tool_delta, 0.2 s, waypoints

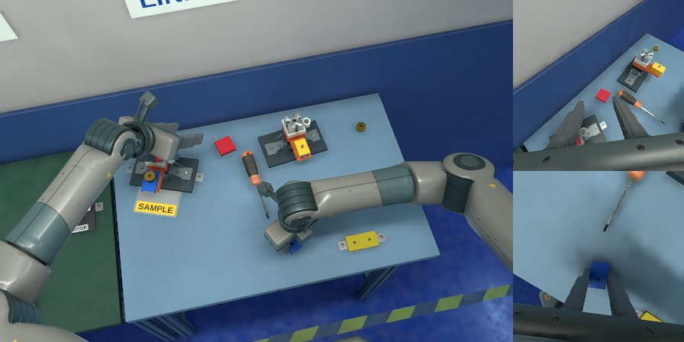R 53 1105 337, 0 100 0, 79 0 61, 33. L -186 925 539, 35 78 52, 88 -9 -47, 56. Base. Camera 1123, -3 90 43, 100 3 0

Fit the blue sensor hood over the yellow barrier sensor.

R502502480500500478495 L500500500 B500500500
